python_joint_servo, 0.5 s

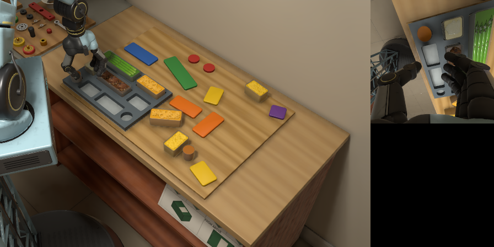R joints -69 39 -9 130 23 11 25, 296 419 123, 3 1 -100, 97 25 3, 54, tips 0 -39 176, 30 37 178, 0 39 178, -30 36 178. Torso joints 642. Base. Camera 280 -861 1243, 20 63 -75, 96 -28 2
arm.servo_j([-1.203, 0.681, -0.149, 2.276, 0.400, 0.185, 0.439])
arm.gripper.move(0.054)
arm.move_thumb(0.000, -0.039, 0.176)
arm.move_index(0.030, 0.037, 0.178)
arm.move_middle(0.000, 0.039, 0.178)
arm.move_ring(-0.030, 0.036, 0.178)
torso.move(0.642)
base.move(0.000, 0.000, 0.000)

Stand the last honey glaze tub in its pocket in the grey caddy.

arm.servo_j([-0.919, 0.660, -0.177, 2.371, 0.638, 0.144, 0.629])
arm.move_index(0.030, 0.037, 0.177)
arm.move_middle(0.000, 0.038, 0.178)
arm.move_ring(-0.030, 0.037, 0.178)
